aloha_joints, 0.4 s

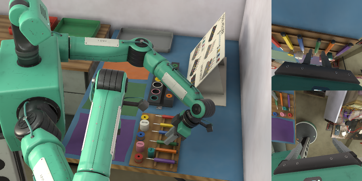R joints 114 77 -68 138 -45 115 -106, 277 -327 334, -8 0 -100, -1 -100 0, 110. L joints 84 -2 -98 62 113 -106 45, 533 -62 51, -54 20 -82, -36 -93 1, 32. Torso joints 560. Base. Camera 209 -1170 1158, 14 78 -60, 99 -17 0
[1.465, -0.028, -1.706, 1.088, 1.965, -1.843, 0.784, 0.29, 1.993, 1.340, -1.190, 2.411, -0.792, 2.009, -1.857, 1.00, 0.560, 0.000, 0.000, 0.000]

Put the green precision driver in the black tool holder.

[1.432, -0.036, -1.718, 1.064, 1.936, -1.824, 0.765, 0.29, 1.993, 1.340, -1.189, 2.411, -0.792, 2.009, -1.857, 1.00, 0.560, 0.000, 0.000, 0.000]
